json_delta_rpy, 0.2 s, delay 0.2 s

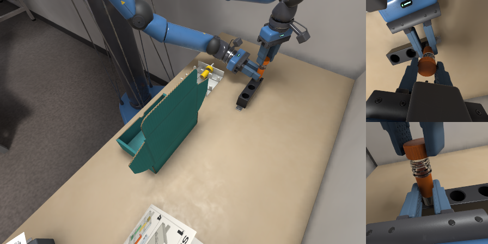R 635 74 77, 98 -2 -21, -2 -100 1, 24. L 639 71 155, 0 0 -100, 51 86 0, 34. Base. Camera 731 -566 617, -33 43 -84, 82 58 -3

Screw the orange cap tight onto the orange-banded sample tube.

{"right": {"grip": 0.11}, "left": {"position": {"x": 1.0, "y": 1.6, "z": -1.9}, "grip": 0.25}}
